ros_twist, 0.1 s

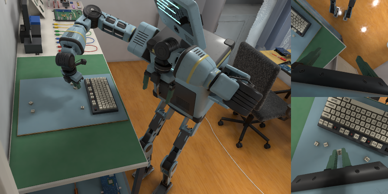R 389 -437 83, -34 -4 -94, -10 99 0, 15. L 362 51 324, 0 0 -100, 0 100 0, 110. Base. Camera 1045 439 925, -66 -42 -63, -63 76 16

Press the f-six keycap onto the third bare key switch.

right_twist: {linear: {x: -0.104, y: 0.083, z: -0.016}, angular: {x: -0.02, y: -0.06, z: 1.58}}
right_gripper: {position: 0.000}
left_twist: {linear: {x: 0.000, y: 0.000, z: 0.000}, angular: {x: 0.00, y: 0.00, z: 0.00}}
left_gripper: {position: 0.110}
cmd_vel: {linear: {x: 0.000, y: 0.000}, angular: {z: 0.00}}
